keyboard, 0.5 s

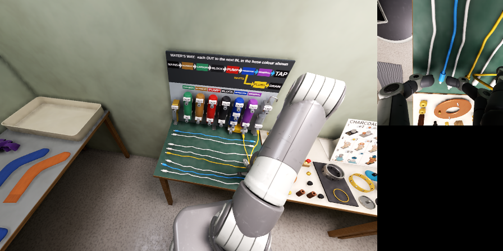R 392 900 366, 20 98 10, 2 -11 99, 24, tips 0 -25 158, 30 125 157, 0 22 160, -30 124 157. Base. Head -8 48. Camera 1711, 0 74 67, 100 0 0

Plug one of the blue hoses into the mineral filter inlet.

> d6 f29 w5 x1
